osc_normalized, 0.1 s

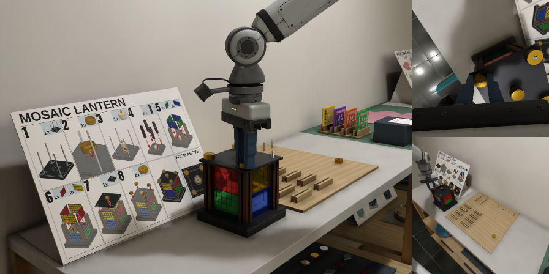R 545 347 154, 0 0 -100, 87 -50 0, 22. Camera 119 1107 423, 55 -80 -24, -83 -56 -2

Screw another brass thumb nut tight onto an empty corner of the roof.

[0.000, 0.000, 0.000, 0.000, 0.000, -0.039, 0.41]
